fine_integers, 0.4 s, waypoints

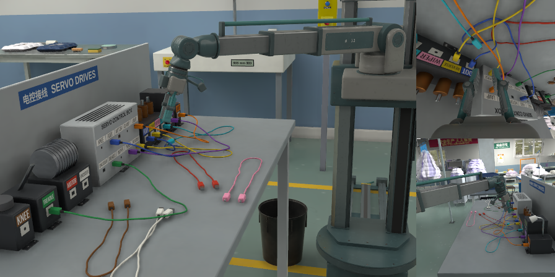R 624 -659 122, 20 -27 -94, 80 60 0, 26. Base. Camera 2114 -59 537, -91 -28 -30, -28 96 -4
62415,-65852,12200,12661,25307,-2198,2601,0,0,0

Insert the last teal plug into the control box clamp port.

59437,-66235,10034,6129,28123,-809,2600,0,0,-1
